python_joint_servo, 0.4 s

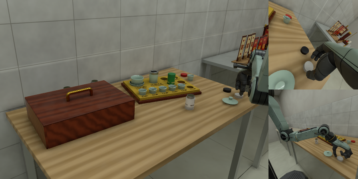R joints 65 13 91 6 -66 -8, 363 -522 44, 2 -2 -100, 54 -84 2, 53, tips 20 20 149, 30 92 150, 8 92 150, -14 48 80. Torso joints 697. Base. Camera -96 771 555, 66 -64 -40, -69 -72 3
arm.servo_j([1.138, 0.227, 1.592, 0.100, -1.157, -0.147])
arm.gripper.move(0.053)
arm.move_thumb(0.020, 0.020, 0.149)
arm.move_index(0.030, 0.092, 0.150)
arm.move_middle(0.008, 0.092, 0.150)
arm.move_ring(-0.014, 0.048, 0.080)
torso.move(0.697)
base.move(0.000, 0.000, 0.000)

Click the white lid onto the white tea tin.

arm.servo_j([1.135, 0.223, 1.587, 0.091, -1.144, -0.144])
